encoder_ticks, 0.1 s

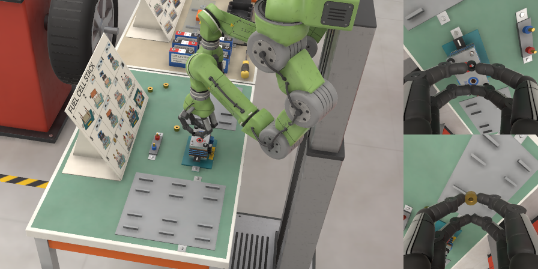R joints -8 -62 69 103 124 143 -83, 286 -170 122, 0 0 -100, -82 -57 0, 14, tips 18 -14 146, 18 16 146, -18 6 143, -18 -6 143. L joints -31 -47 57 104 118 150 -55, 280 76 104, 0 0 -100, 91 -42 0, 9, tips 18 13 131, 18 -12 131, -18 -6 130, -18 6 130. Torso joints 818. Base. Camera 117 1385 1296, 8 -73 -67, -99 -16 5
1962,1343,2834,3224,3460,3673,1101,14,18,-14,146,18,16,146,-18,6,143,-18,-6,143,1692,1510,2691,3234,3392,3755,1418,9,18,13,131,18,-12,131,-18,-6,130,-18,6,130,818,0,0,2048

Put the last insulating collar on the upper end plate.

1962,1343,2834,3224,3460,3673,1101,0,18,-2,141,18,-2,138,-18,-2,139,-18,1,140,1704,1523,2664,3237,3410,3732,1424,0,18,7,127,18,-2,125,-18,3,124,-18,-3,124,818,0,0,2048
